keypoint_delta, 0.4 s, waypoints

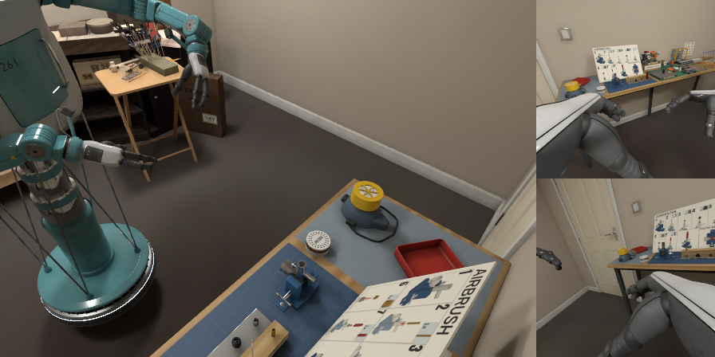R -350 542 706, 43 57 70, 85 0 -52, 96, tips 15 -12 123, 21 106 124, 4 106 125. L -237 458 879, -45 79 -42, -68 0 74, 96, tips 15 12 123, 21 -106 124, 4 -106 125. Base. Camera 656, 1 66 75, 100 -2 0

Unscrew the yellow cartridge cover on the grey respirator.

R501500500499500501499501501 L500501500501499501501499501t500500500i500500500m500500500 B570571419
